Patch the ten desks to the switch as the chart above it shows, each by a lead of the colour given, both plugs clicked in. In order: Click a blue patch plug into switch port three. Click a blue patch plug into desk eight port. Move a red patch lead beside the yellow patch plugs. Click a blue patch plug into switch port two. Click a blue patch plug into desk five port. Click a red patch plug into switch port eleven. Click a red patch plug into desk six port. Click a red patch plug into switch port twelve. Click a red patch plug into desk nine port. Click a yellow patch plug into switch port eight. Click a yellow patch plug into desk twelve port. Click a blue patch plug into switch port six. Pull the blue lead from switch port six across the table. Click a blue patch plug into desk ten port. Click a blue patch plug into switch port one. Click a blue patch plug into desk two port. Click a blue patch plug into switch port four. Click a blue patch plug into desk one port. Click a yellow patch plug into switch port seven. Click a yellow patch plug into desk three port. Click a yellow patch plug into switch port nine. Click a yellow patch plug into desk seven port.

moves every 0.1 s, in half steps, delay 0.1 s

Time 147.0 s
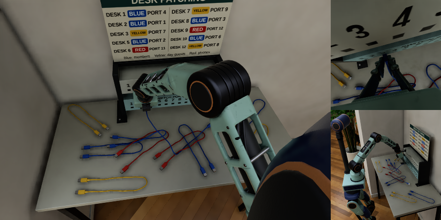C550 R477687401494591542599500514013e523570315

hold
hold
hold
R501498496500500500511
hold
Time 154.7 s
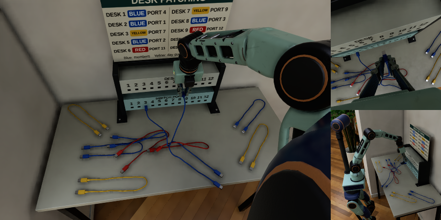C550 R519651395501596529599495512013e552549300

R499508530
R499508517
R500506508
R500504506
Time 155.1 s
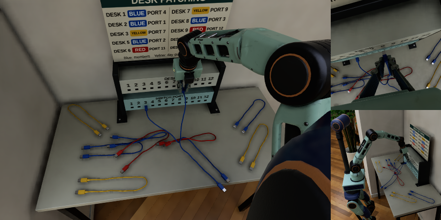C550 R519653401501595531599494514013e551552305

hold
hold
hold
R499502504504500501500
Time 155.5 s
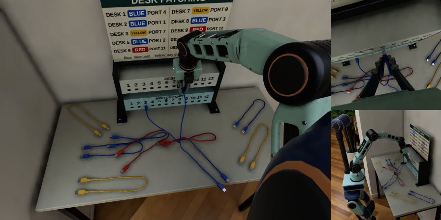C550 R519654402501595532599494514013e551552306

R499506509507500502500
R500508508504500501500
R500508508
R500506508
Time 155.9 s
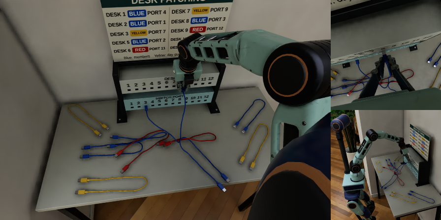C550 R519655404501594535599494514013e551553306

R500506508
R500504508
R499500511
R498500513
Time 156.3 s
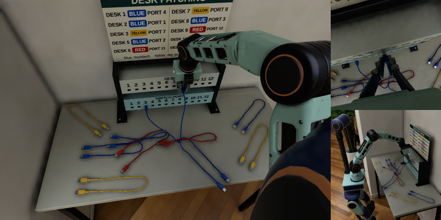C550 R519656405501594534599494514013e551554308

R498500515
hold
R498500515504500501500
hold
hold
